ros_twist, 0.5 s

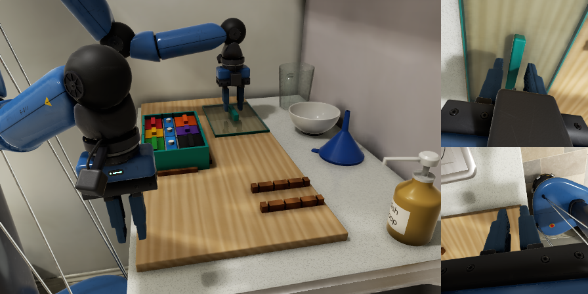R 310 -408 111, 4 -4 -100, -100 0 -4, 17. L 591 185 63, 0 0 -100, -100 -1 0, 33. Base. Camera 369 -827 445, 16 88 -45, 98 -18 -2

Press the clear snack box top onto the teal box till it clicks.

right_twist: {linear: {x: 0.000, y: 0.000, z: 0.000}, angular: {x: 0.00, y: 0.00, z: 0.00}}
right_gripper: {position: 0.018}
left_twist: {linear: {x: 0.000, y: 0.000, z: -0.039}, angular: {x: 0.00, y: 0.00, z: 0.00}}
left_gripper: {position: 0.033}
cmd_vel: {linear: {x: 0.000, y: 0.000}, angular: {z: 0.000}}
